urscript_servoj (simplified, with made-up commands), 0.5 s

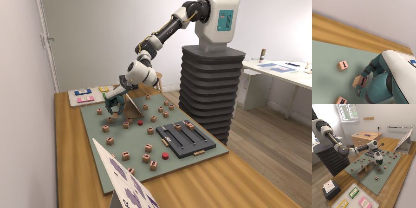R joints -2 52 83 17 -94 106, 303 -655 90, 0 0 -100, -36 -93 0, 9, tips 15 30 124, 15 63 125, 7 45 63, -10 42 56, -22 41 51. Torso joints 436. Base. Camera 1138 -700 534, -86 25 -44, 27 96 2
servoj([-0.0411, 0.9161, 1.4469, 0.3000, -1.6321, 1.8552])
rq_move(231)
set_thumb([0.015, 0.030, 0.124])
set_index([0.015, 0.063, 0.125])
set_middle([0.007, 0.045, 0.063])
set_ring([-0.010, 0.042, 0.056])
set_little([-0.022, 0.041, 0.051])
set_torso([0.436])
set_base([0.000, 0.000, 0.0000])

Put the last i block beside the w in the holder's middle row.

servoj([0.1110, 0.6154, 1.5615, -0.0383, -1.7238, 1.6032])
rq_move(255)
set_thumb([0.016, 0.043, 0.120])
set_index([0.017, 0.049, 0.120])
set_little([-0.021, 0.041, 0.052])
set_base([0.000, 0.000, 0.0001])
